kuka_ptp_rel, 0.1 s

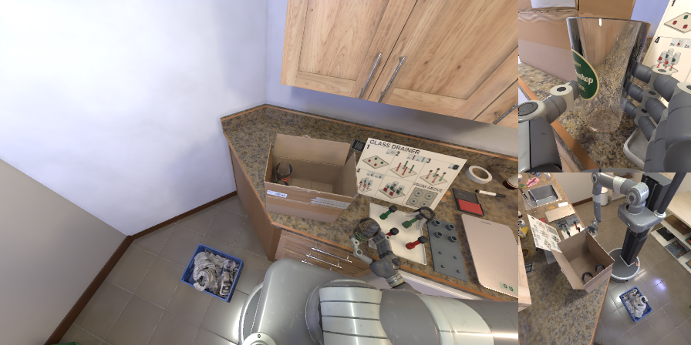R joints 77 86 9 100 36 95 -121, 423 -184 975, 77 63 0, 63 -77 0, 67, tips 0 -46 176, 30 48 178, 0 44 178, -30 41 178. Torso joints 991. Base. Camera 10 177 1851, 57 17 -81, 29 -96 0

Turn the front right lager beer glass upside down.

GRIP(49.5)
